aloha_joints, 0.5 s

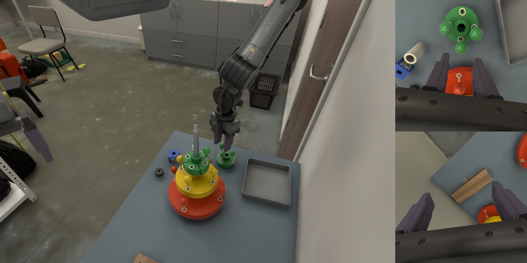R joints -28 129 11 126 -52 15 144, 376 -380 1149, 0 0 -100, 0 100 0, 94. L joints 76 25 -122 101 -55 -20 76, 359 130 875, 0 0 -100, 100 5 0, 38. Torso joints 574. Base. Camera 744 -276 1429, -59 45 -67, 61 79 -1
[1.320, 0.440, -2.126, 1.768, -0.953, -0.342, 1.329, 0.41, -0.490, 2.249, 0.186, 2.195, -0.907, 0.257, 2.520, 1.00, 0.574, 0.000, 0.000, 0.000]

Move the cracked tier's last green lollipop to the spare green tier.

[1.400, 0.390, -2.175, 1.791, -0.940, -0.289, 1.037, 0.41, -0.488, 2.250, 0.186, 2.195, -0.908, 0.258, 2.520, 1.00, 0.574, 0.000, 0.000, 0.000]
